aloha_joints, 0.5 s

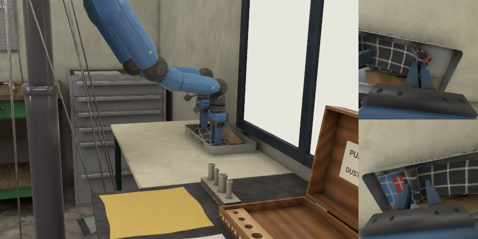R joints -19 29 50 2 -79 19, 567 -38 835, 0 4 -100, 0 100 4, 38. L joints -11 24 63 0 -88 11, 568 122 860, 0 0 -100, 0 100 0, 10. Torso joints 786. Base. Camera -31 -1522 1289, 27 93 -23, 96 -28 1
[-0.188, 0.422, 1.106, 0.004, -1.531, 0.188, 0.11, -0.332, 0.509, 0.881, 0.041, -1.373, 0.326, 0.41, 0.786, 0.000, 0.000, 0.000]

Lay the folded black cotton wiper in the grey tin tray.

[-0.169, 0.416, 1.108, 0.004, -1.527, 0.170, 0.06, -0.333, 0.511, 0.874, 0.042, -1.368, 0.326, 0.41, 0.786, 0.000, 0.000, 0.000]
